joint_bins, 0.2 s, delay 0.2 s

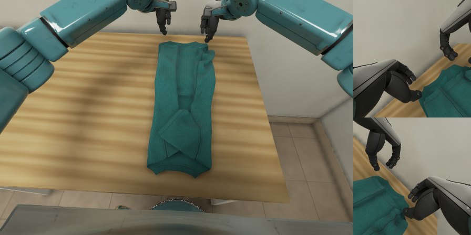R joints 90 22 -75 73 52 -57 46, 702 -72 933, 12 16 -98, 97 19 15, 27, tips 15 26 124, 21 67 125, 4 68 125. L joints 88 17 -69 68 43 -59 48, 726 68 944, 19 -14 -97, -97 11 -20, 30, tips 15 -24 125, 21 -69 125, 4 -69 125. Torso joints 230. Base. Camera 168 3 1267, 51 2 -86, 5 -100 0

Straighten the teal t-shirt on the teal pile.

126 129 129 125 141 130 110 71 128 128 128 128 128 128 128 128 128 128 128 128 128 128 128 128 80 128 128 128 128 128 128 128 128 128 128 128 128 128
